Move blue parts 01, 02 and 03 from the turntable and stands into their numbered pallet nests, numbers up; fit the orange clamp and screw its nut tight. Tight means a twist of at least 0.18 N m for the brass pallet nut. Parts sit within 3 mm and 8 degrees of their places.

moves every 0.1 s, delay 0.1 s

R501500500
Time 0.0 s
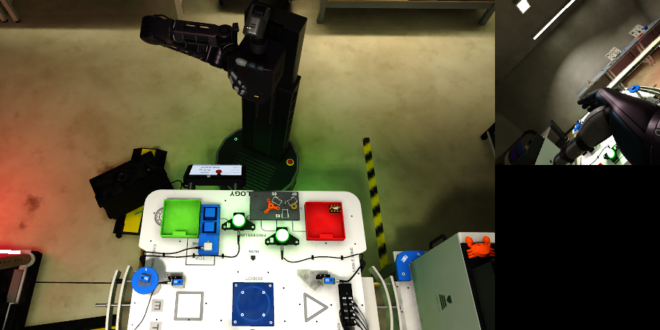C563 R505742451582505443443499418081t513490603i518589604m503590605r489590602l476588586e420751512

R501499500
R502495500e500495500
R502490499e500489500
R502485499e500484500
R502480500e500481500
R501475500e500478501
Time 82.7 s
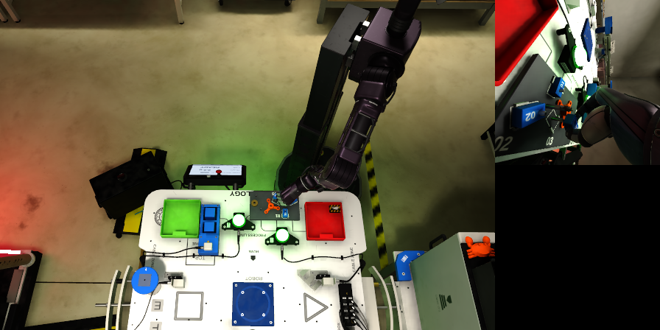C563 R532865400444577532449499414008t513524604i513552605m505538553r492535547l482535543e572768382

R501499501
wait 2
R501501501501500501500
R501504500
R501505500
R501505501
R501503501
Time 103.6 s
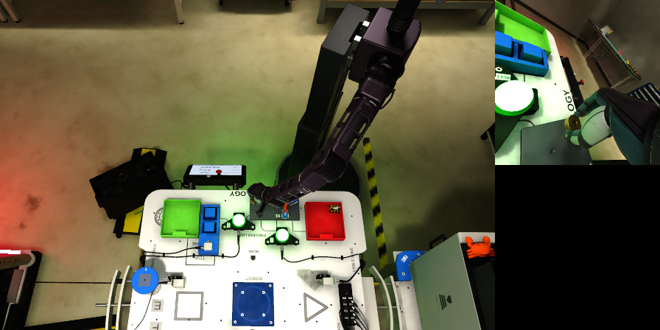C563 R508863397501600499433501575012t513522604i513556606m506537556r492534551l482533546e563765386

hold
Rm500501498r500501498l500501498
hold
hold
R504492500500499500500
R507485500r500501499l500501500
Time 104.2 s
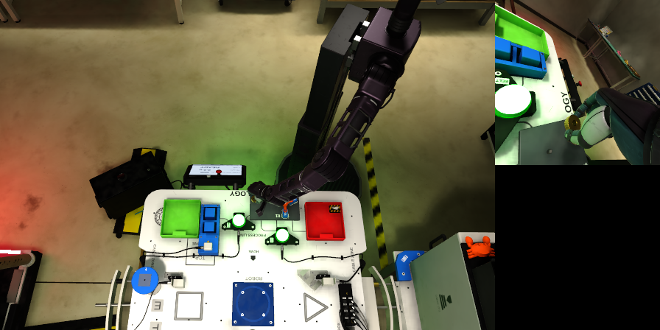C563 R508860397501600500433501575013t513522604i513556606m506538553r492535548l482534543e563761385

R514481500500497500500
R522481501501494501500
R528483500501493501500
R532487500501492501500
R538492500502490501500
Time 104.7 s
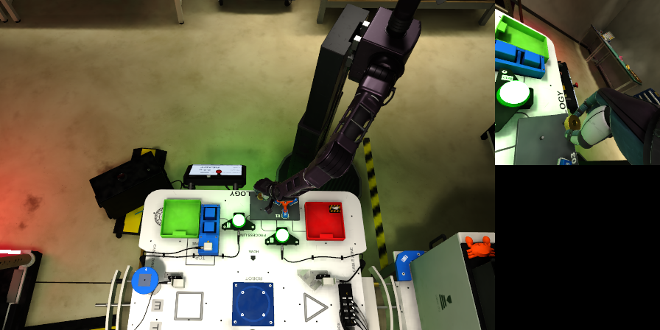C563 R516852397500600500428500570013t513522604i513556606m506538553r492536547l482535543e564749383

R544497500502488501500
R549507499501487501500
R546518499500488501500
R531523500500492501500
R513520500
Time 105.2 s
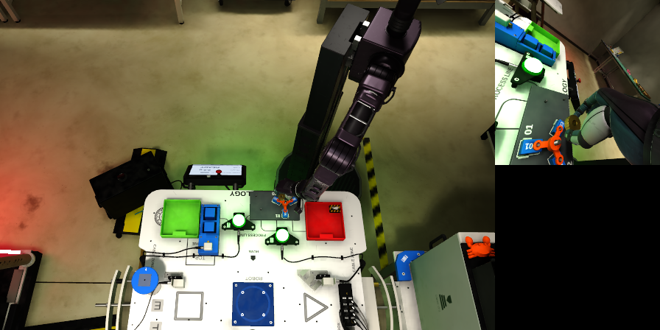C563 R535853396499600503417497556013t513522604i513556606m506538553r492536547l482535543e565745382

R503512500
hold
hold
hold
hold
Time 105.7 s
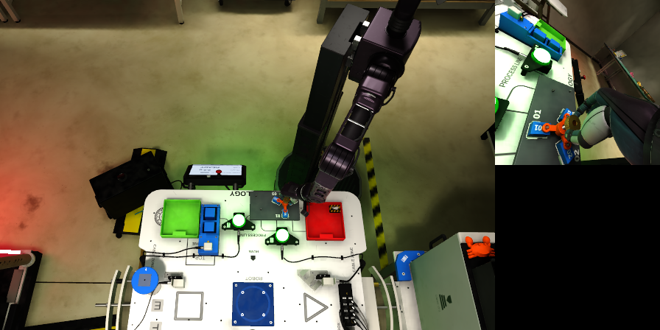C563 R540859396498600503414497552013t513522604i513556606m506538553r492536547l482535543e566751382

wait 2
R500500502
R500501502499499499500
R500502502
R501503501
R501504501
R501504500
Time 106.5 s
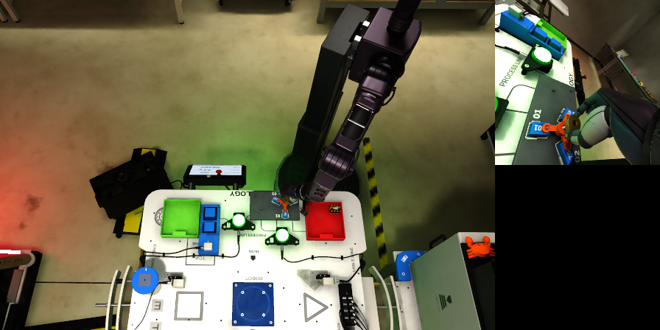C563 R539860396499600502414498551013t513522604i513556606m506538553r492536547l482535543e566751382

R501503501t502513497
hold
R501500501
hold
hold
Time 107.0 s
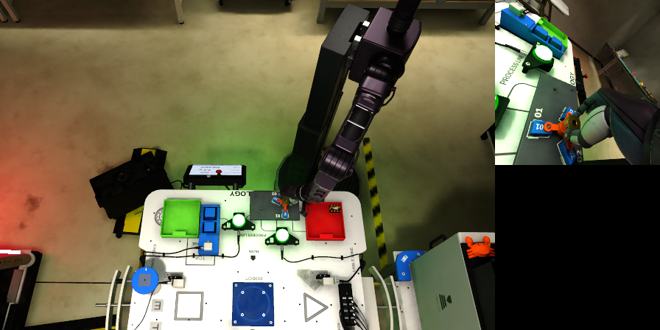C563 R539862396499600502414498551013t513522604i513556606m506538553r492536547l482535543e566753382

R502502501500501500500
R502504501
R502504501
R501502501500500501500
hold
